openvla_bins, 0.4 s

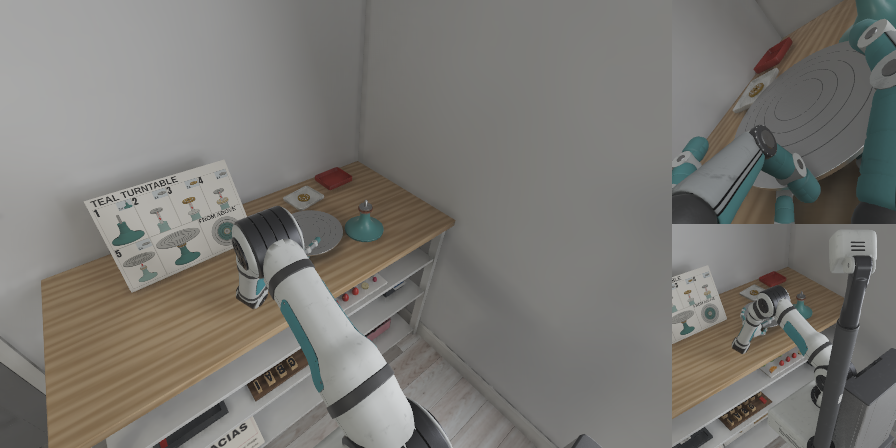R -136 54 1069, 39 -55 74, -2 80 60, 92, tips 0 28 100, 80 -26 147, 39 54 147, -39 55 147, -80 -26 147. Base. Camera 799, 0 -77 -64

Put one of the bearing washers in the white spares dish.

110 148 90 128 128 128 149 128 128 128 128 128 128 128 128 128 128 128 128 128 128 128 128 128 128
